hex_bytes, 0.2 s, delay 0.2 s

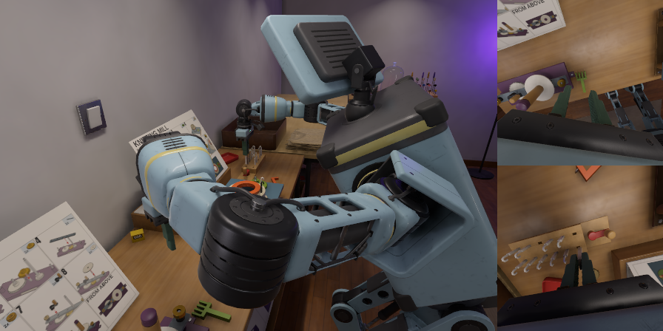R -31 514 1291, 0 100 0, -32 0 -95, 8. L -165 410 526, 1 100 0, 73 -1 68, 34. Base. Camera 620, -1 41 91, 100 4 0

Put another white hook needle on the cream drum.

95A9E27338067F2B5EF36800800800800800800B1B800800800
